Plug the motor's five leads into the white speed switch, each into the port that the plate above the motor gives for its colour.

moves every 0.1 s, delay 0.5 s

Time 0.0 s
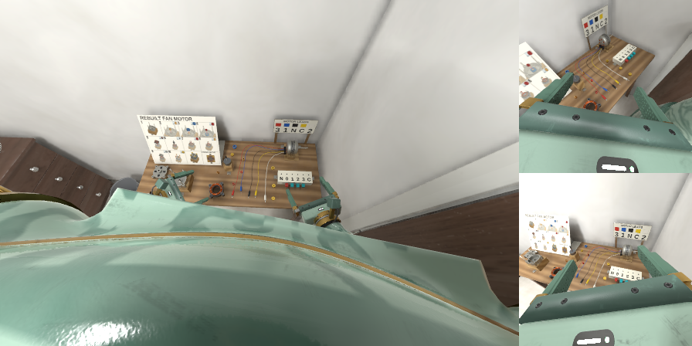C564 R538637307475534591594484532110e550601187 L445653314566551556551523418110e405595217

hold
B499500496
B497501487
B494502474
B491504461
B489505449
B487506440
B485506433
B484507428
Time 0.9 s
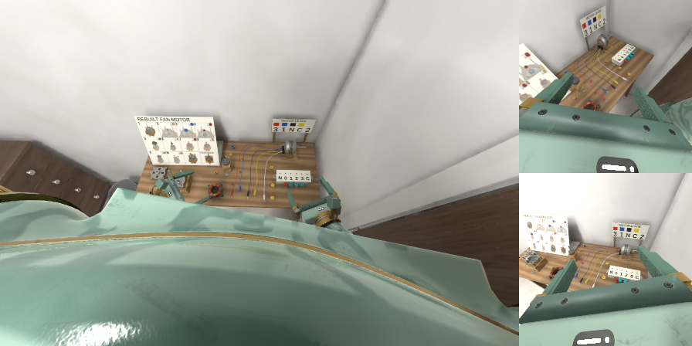C564 R538637307475534591594484532110e549601187 L444653314566551556551523418110e405595217

B484507425
B484507424
B484507426
B485507431
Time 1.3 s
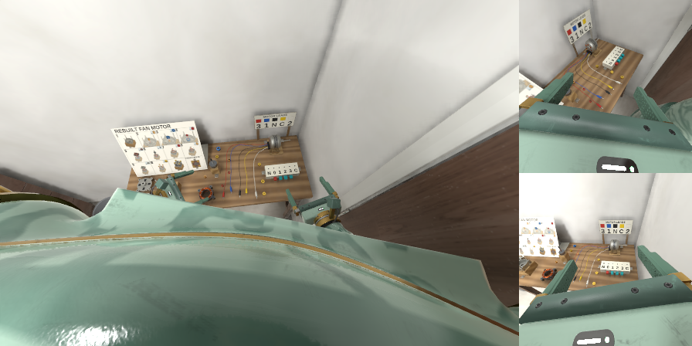C564 R538637307475534591594484532110e550601187 L445653314566551556551523418110e405595217

B486506438
B488505447
B491504457
B494503469
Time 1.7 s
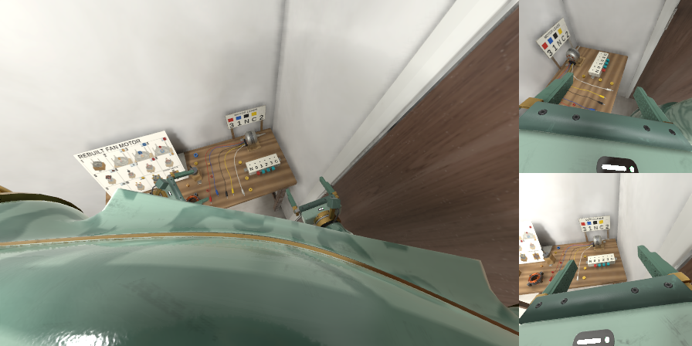C564 R538637307475534591594484532110e550601187 L445653314566551556551523418110e405595217

B496501482
hold
hold
hold
